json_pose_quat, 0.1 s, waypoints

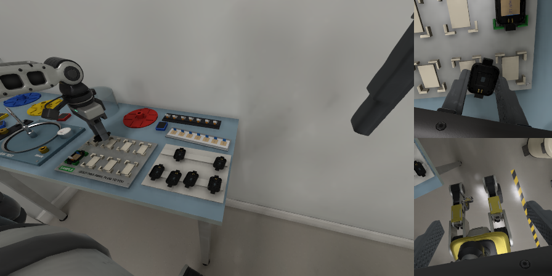R 267 -97 334, 0 0 -100, 0 -100 0, 110. L 336 536 52, 0 0 -100, 14 99 0, 34. Base. Head 25 42. Camera 116 35 407, 67 31 -67, 42 -91 0
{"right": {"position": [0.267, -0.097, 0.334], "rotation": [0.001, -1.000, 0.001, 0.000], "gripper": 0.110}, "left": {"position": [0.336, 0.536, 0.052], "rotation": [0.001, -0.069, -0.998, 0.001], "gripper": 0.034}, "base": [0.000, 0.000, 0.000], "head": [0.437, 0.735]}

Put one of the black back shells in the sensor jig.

{"left": {"position": [0.336, 0.543, 0.053], "rotation": [0.001, -0.047, -0.999, 0.001], "gripper": 0.030}, "head": [0.433, 0.733]}
